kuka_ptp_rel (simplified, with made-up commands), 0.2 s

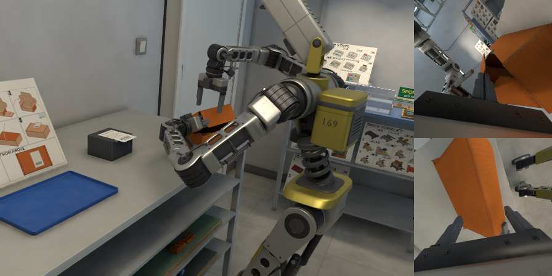R joints 103 19 -92 93 -81 91 -13, 443 -31 172, 7 -1 -100, -100 6 -7, 93. L joints 32 44 -45 101 -41 52 -53, 408 38 127, -2 -100 0, 85 -2 -53, 2. Torso joints 428. Base. Camera -392 1252 540, 52 -80 -31, -82 -57 10

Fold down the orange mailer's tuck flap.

R: PTP_REL {A1 -2.36, A2 -3.38, A3 -1.24, A4 -1.80, A5 -1.89, A6 -2.09, A7 -0.40}
R: GRIP(87.9)
L: PTP_REL {A1 -0.61, A2 -0.20, A3 0.45, A4 -0.06, A5 -0.41, A6 -0.17, A7 -2.28}
L: GRIP(0.0)
